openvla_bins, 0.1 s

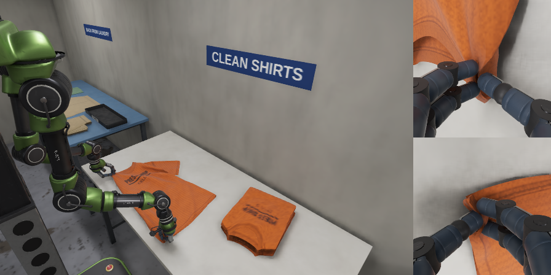R -197 474 1172, -21 71 67, -65 -61 45, 0, tips 0 -6 145, 12 4 147, -12 4 147. L -610 231 1576, 41 53 74, -60 77 -21, 0, tips 0 5 144, 12 -12 147, -12 -9 147. Base. Camera 1017, -1 -87 -50

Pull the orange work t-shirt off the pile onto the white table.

128 126 126 129 129 130 0 128 128 128 128 128 128 128 128 128 128 128 128 128 128 128 0 128 128 128 128 128 128 128 128 128 128 128 128
